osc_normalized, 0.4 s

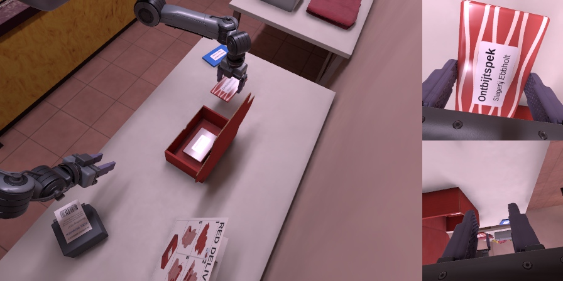R 248 -258 959, 0 71 -71, -100 0 0, 42. L 397 300 914, 0 1 -100, 100 -4 0, 90. Base. Camera 655 -399 1732, -19 45 -87, 85 53 9

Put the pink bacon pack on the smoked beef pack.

[0.000, 0.000, 0.000, 0.000, 0.000, 0.000, 0.11, 0.102, -0.667, 0.035, -0.007, -0.007, 0.013, -0.85, 0.000, 0.000, 0.000]
